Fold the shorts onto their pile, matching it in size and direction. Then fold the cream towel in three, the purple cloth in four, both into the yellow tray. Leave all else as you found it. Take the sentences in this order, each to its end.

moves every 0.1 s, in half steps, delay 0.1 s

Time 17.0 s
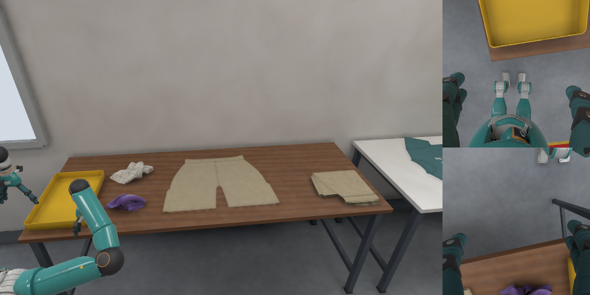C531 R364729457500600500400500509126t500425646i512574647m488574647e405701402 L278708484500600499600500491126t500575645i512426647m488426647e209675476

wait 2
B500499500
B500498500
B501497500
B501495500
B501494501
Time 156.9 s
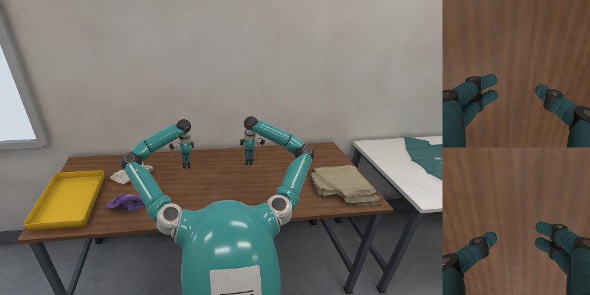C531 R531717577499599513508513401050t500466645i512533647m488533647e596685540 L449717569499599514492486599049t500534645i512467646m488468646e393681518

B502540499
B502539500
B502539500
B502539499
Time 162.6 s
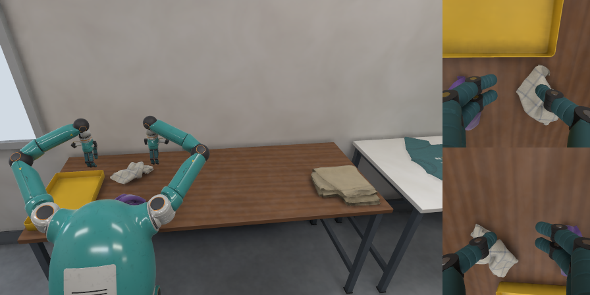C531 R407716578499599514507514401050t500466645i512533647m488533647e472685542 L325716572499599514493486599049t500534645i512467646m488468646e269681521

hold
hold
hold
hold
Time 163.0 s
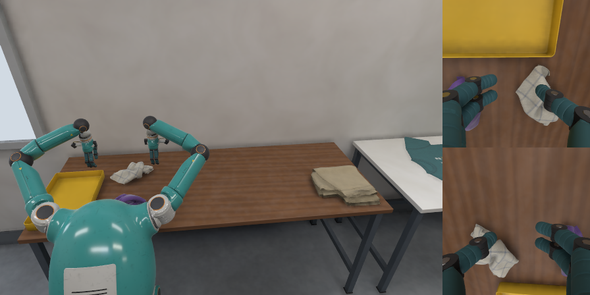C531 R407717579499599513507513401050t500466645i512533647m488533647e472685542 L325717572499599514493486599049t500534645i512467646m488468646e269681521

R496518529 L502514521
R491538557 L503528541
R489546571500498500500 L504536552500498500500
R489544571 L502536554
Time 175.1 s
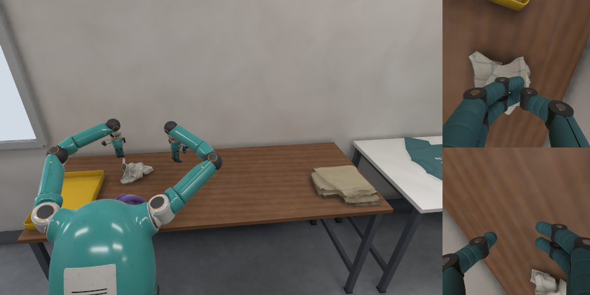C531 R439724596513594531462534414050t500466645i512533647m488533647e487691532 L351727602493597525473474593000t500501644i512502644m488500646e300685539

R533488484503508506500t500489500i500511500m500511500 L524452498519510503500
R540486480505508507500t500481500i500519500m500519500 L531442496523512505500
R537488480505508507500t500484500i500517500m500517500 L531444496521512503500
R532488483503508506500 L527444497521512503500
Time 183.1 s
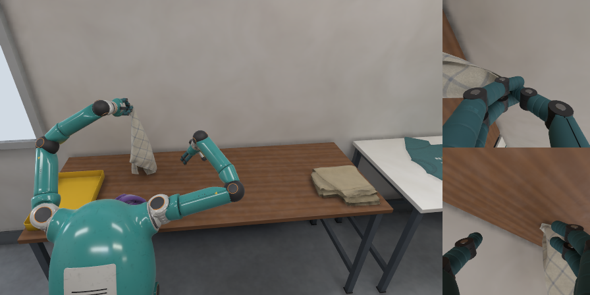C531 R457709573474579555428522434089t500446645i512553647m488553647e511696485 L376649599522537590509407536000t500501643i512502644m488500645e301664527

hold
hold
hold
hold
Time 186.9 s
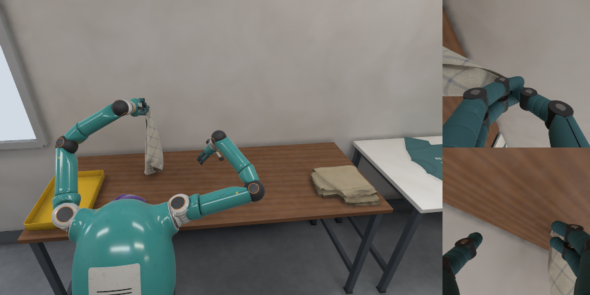C531 R480709573474579555428522435089t500446645i512553647m488553647e532696485 L399649600523537590509407536000t500501643i512502644m488500645e322664527

B497464500
B497463500
B497461500
B497461499
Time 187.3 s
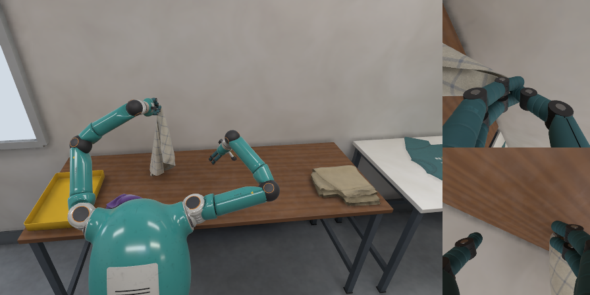C531 R496709573474579555428522435089t500446645i512553647m488553647e548696485 L415649600523537590509407536000t500501643i512502644m488500645e338664528

B496461499
B496461500
B497462500
B497463500
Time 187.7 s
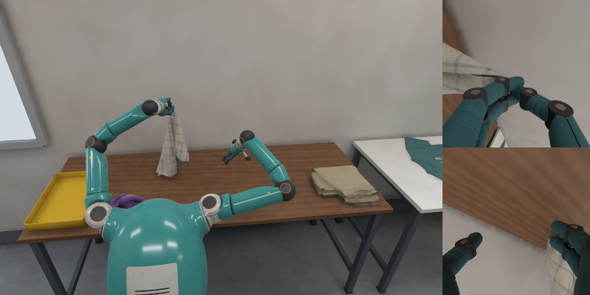C531 R514709573474579555428522435089t500446645i512553647m488553647e565696485 L433649600523537590509407536000t500501643i512502644m488500645e356664528

B497465500
B497466500
B497468499
B497470499
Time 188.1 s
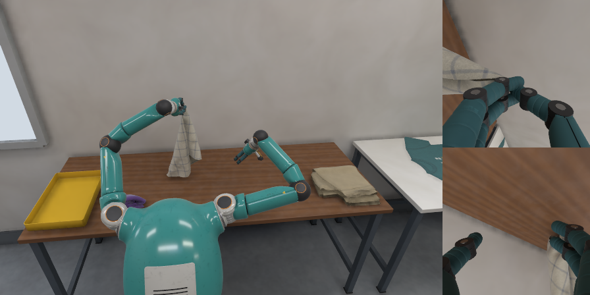C531 R529709573474579555427522435089t500446645i512553647m488553647e581696486 L449649600523537590509407536000t500501643i512502644m488500645e371664528

B498472500
B498475500
B498478500
B498482500
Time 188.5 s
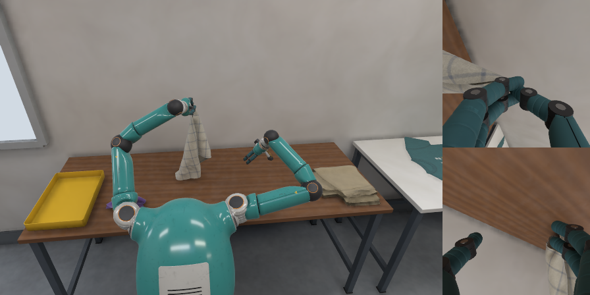C531 R541709574474579555427522435089t500446645i512553647m488553647e593696486 L461650601523537590509407536000t500501643i512502644m488500645e384664529

B499485500
B499488500
B500491500
hold
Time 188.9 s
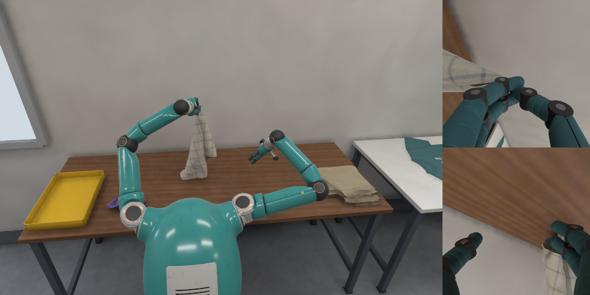C531 R548709574474579555427522435089t500446645i512553647m488553647e600696486 L467649601523537590509407536000t500501643i512502644m488500645e391664529

hold
hold
hold
hold
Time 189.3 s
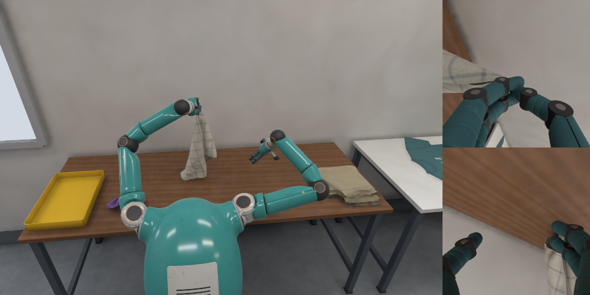C531 R548709574474579555427522435089t500446645i512553647m488553647e601696486 L467649601523537590509407536000t500501643i512502644m488500645e392664529

hold
hold
hold
R480508495500494508500
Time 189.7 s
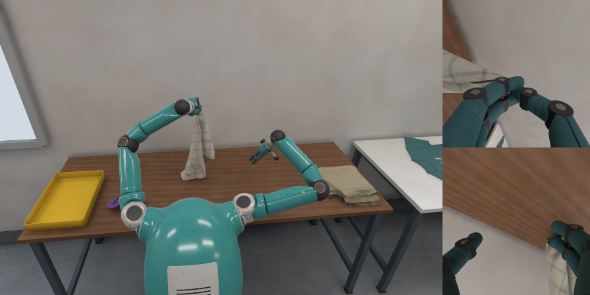C531 R548709574474579555427522435089t500446645i512553647m488553647e601696486 L467649601523537590509407536000t500501643i512502644m488500645e392664529

R460516493501486517500
R453520492501484517500
R453520492502484518500
R453520492501484520500
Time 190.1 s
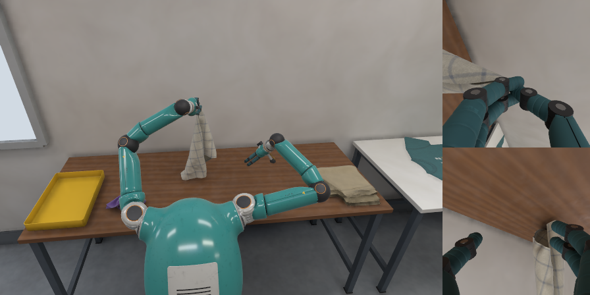C531 R539712572461575553432515428090t500446645i512553647m488553647e602697484 L467649601523537590509407536000t500501643i512502644m488500645e392664529

R451520491501482520500
R452520494501484520500
R452520494501484520500
R453518492501484517500
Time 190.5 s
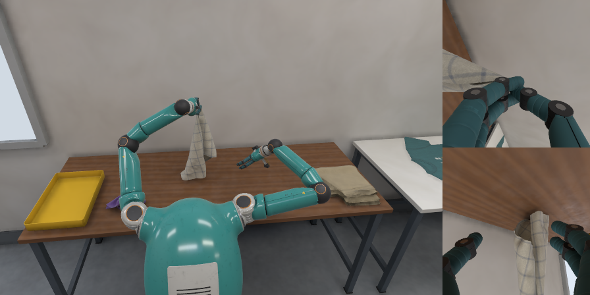C531 R528716570444568547439505421090t500446645i512553647m488553647e602698483 L467649601523537590509407536000t500501643i512502644m488500645e392664529

R456518492501484517500
R471512496500490511500
hold
hold
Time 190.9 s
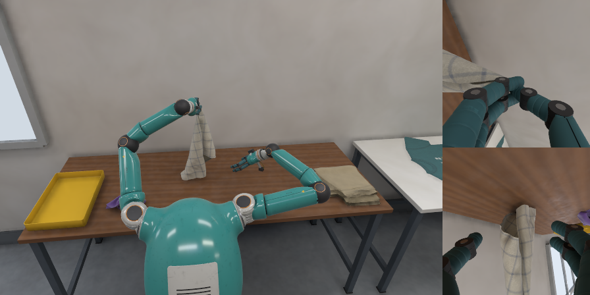C531 R521719569434562542447500415090t500446645i512553647m488553647e602698484 L467649601523537590509407536000t500501643i512502644m488500645e392664529

hold
hold
hold
hold
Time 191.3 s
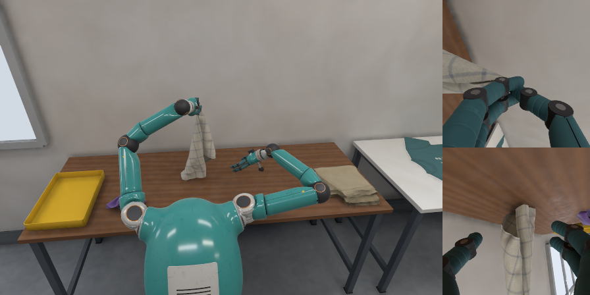C531 R521719569434562542447500415090t500446645i512553647m488553647e602698484 L467649601523537590509407536000t500501643i512502644m488500645e392664529

hold
hold
hold
hold
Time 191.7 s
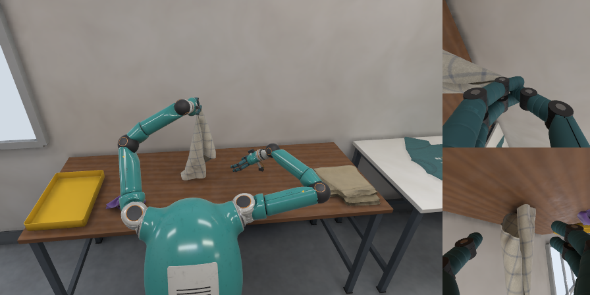C531 R521719569434562542447500415090t500446645i512553647m488553647e602698484 L467649601523537590509407536000t500501643i512502644m488500645e392664529

hold
hold
hold
hold
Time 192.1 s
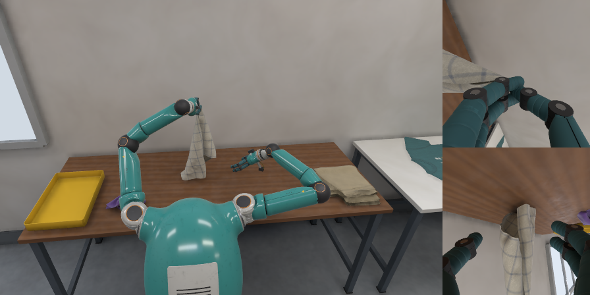C531 R521719569434562542447500415090t500446645i512553647m488553647e602698484 L467649601523537590509407536000t500501643i512502644m488500645e392664529

hold
hold
hold
hold
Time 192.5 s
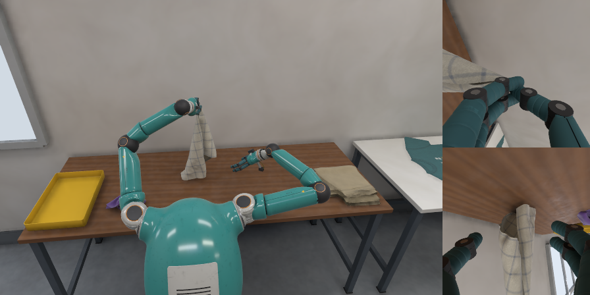C531 R521719569434562542447500415090t500446645i512553647m488553647e602698484 L467649601523537590509407536000t500501643i512502644m488500645e392664529

hold
hold
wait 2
R495504517498510509500t500505500i500495500m500495500
R490510537494520519500
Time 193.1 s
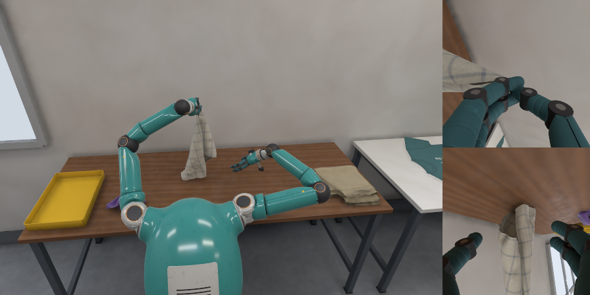C531 R521719569434562542447500415090t500446645i512553647m488553647e602698484 L467649601523537590509407536000t500501643i512502644m488500645e392664529

R489512544494526521500t500502500i500501500m500501500
R492510541494526521500t500507500i500497500m500497500
R492508539494524524500t500501500i500498500m500499500
R492508539494522524500t500503500i500495500m500495500
